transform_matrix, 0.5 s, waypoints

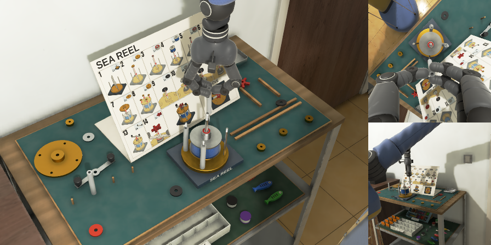R 652 -92 214, 1 0 -100, 81 59 1, 0, tips 0 -12 158, 15 9 160, -15 9 160. Base. Camera 54 594 1039, 49 -49 -72, -70 -72 1
matrix: -0.590 0.808 0.005 0.652 0.808 0.590 0.003 -0.092 -0.001 0.006 -1.000 0.214; gripper: 0.000; thumb: 0.000 -0.012 0.158; index: 0.015 0.009 0.160; middle: -0.015 0.009 0.160
base: 0.000 0.000 0.000

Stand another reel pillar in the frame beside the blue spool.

matrix: -0.590 0.808 0.006 0.648 0.808 0.590 0.002 -0.093 -0.001 0.006 -1.000 0.187; thumb: 0.000 -0.010 0.157; index: 0.015 0.007 0.159; middle: -0.015 0.008 0.158
